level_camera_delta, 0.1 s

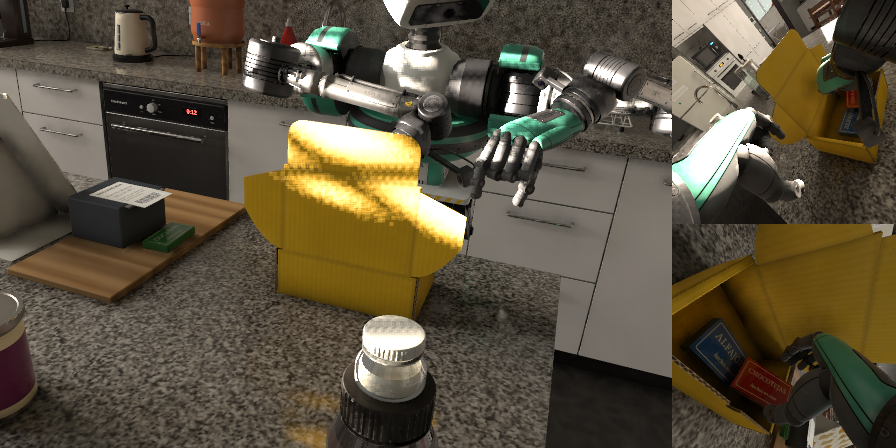R 29 376 866, -59 79 18, -33 -2 -94, 66, tips 15 6 124, 21 87 126, 4 88 126, -13 88 122, -27 88 110. L 243 285 789, -24 97 -11, 87 26 41, 43, tips 15 -7 124, 15 -86 126, 6 -44 74, -10 -40 66, -21 -39 60. Base. Camera 474, 2 40 92, 100 -5 0

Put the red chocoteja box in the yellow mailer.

R494507502500500500500t500500500i500500500m500500500r500500500l500502500 L500500500500500500501t500500500i500500500m500500500r500500500l500500500 B500500500
